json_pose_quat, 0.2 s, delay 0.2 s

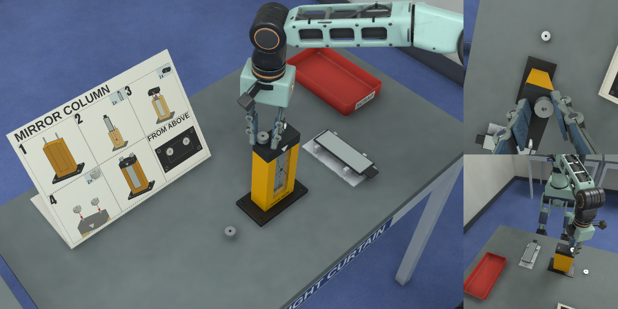R 639 182 242, 0 0 -100, 87 50 0, 33. Base. Camera 85 799 1128, 48 -45 -75, -69 -73 0
{"arm": {"position": [0.639, 0.182, 0.242], "rotation": [0.002, 0.501, 0.865, -0.001], "gripper": 0.033}, "base": [0.000, 0.000, 0.000]}

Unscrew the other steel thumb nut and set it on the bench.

{"arm": {"position": [0.640, 0.181, 0.239], "rotation": [0.002, 0.322, 0.947, -0.002], "gripper": 0.000}}
